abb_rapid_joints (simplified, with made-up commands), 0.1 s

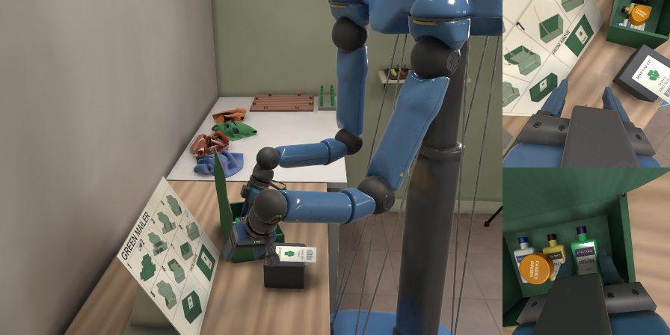R joints -10 -7 106 -6 -78 17, 464 -170 39, 36 -3 -93, -11 -99 -1, 45. L joints 13 22 86 34 -102 -94, 587 203 159, 17 -53 -83, -98 -4 -17, 67. Torso joints 740. Base. Camera 881 1271 871, -27 -88 -39, -95 31 -4
T_ROB_R: MoveAbsJ [-10.0,-7.5,105.5,-5.6,-77.8,16.8], v10, fine, tool0;
T_ROB_R: g_MoveTo 45.3;
T_ROB_L: MoveAbsJ [12.6,21.7,86.5,34.5,-102.4,-94.1], v10, fine, tool0;
T_ROB_L: g_MoveTo 67.5;
Set_torso [740.3];
Set_base [0.0,0.0,0.0];

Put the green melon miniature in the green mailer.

T_ROB_R: MoveAbsJ [-9.9,-7.5,103.0,-5.7,-75.2,17.0], v150, fine, tool0;
T_ROB_R: g_MoveTo 40.4;
Set_base [0.1,0.1,0.0];
